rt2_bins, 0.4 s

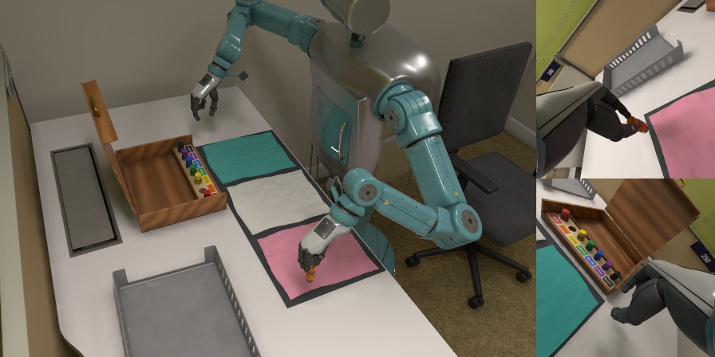R 477 -258 122, 0 0 -100, 98 22 0, 21, tips 15 22 124, 15 72 125, 7 44 74. L 450 424 121, -1 1 -100, -97 -25 1, 6, tips 15 -32 124, 16 -61 125, 6 -45 63. Base. Camera 865 978 955, -35 -68 -65, -91 42 5

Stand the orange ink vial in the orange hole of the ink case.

0 128 128 128 128 128 128 198 128 128 128 128 128 128 128 128 128 153 71 133 127 128 107 255 128 128 128 128 128 128 128 128 128 128 128 128
